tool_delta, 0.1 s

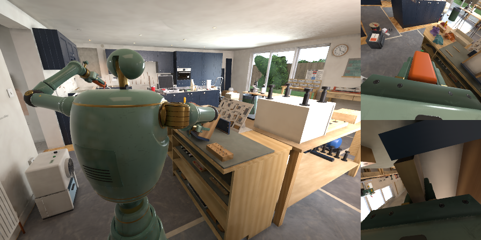R 213 456 1118, 89 29 35, -36 0 93, 18. L -624 91 1194, 24 50 83, 96 0 -28, 42. Base. Camera 1431, 0 32 95, 100 1 0

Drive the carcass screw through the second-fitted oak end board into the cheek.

R500501494496516500483 L500500498500500500490 B500500500
